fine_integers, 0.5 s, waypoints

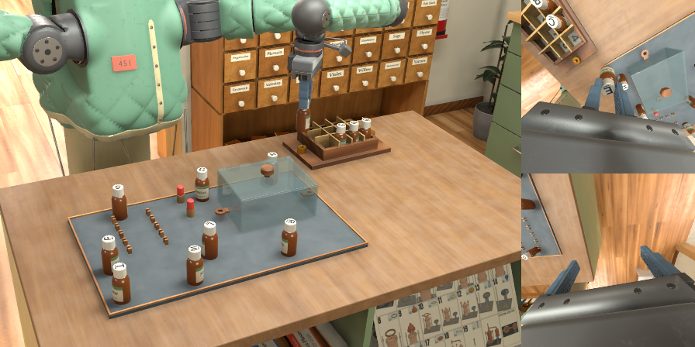R 598 -619 284, 0 0 -100, 0 -100 0, 110. L 626 213 209, 1 0 -100, 62 -78 1, 23. Base. Camera 1794 -727 861, -71 50 -50, 56 83 4
59770,-61915,28409,-31397,-13,22,11000,62640,21274,20923,29585,10377,133,2266,0,0,0

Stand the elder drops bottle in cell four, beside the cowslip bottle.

59769,-61954,28364,-31411,-12,48,11000,59202,32475,15563,29630,10399,230,0,0,-1,0
